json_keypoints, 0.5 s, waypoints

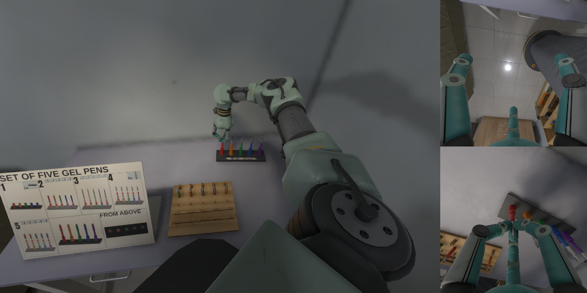R 544 -539 113, 1 1 -100, -74 -67 -2, 2, tips 0 -11 146, 9 3 146, -7 4 146. L 359 269 369, 0 0 -100, 0 -100 0, 142, tips 0 82 147, 71 -41 147, -71 -41 147. Base. Head -45 42. Camera 85 -59 669, 52 -52 -67, -71 -71 0
{"right": {"points": [542.8, -540.1, 233.3, 552.4, -531.3, 113.5, 535.9, -546.2, 113.2], "thumb": [0.0, -11.0, 146.3], "index": [8.5, 2.8, 145.5], "middle": [-6.5, 3.5, 146.2]}, "left": {"points": [358.9, 268.5, 489.4, 358.8, 188.0, 369.0, 359.5, 350.1, 369.7], "thumb": [0.0, 82.0, 146.6], "index": [71.1, -41.0, 146.5], "middle": [-71.1, -41.0, 146.5]}, "base": [0.0, 0.0, 0.000], "head": [-0.783, 0.734]}

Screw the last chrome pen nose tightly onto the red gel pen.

{"right": {"points": [546.5, -537.5, 233.0, 555.0, -524.7, 113.1, 539.0, -548.1, 112.9], "thumb": [0.0, -15.2, 146.9], "index": [11.9, 4.5, 146.0], "middle": [-9.5, 5.2, 146.8]}, "left": {"points": [359.5, 268.0, 489.5, 359.3, 187.0, 369.5, 359.3, 349.1, 369.6]}, "base": [0.0, -0.1, 0.000]}
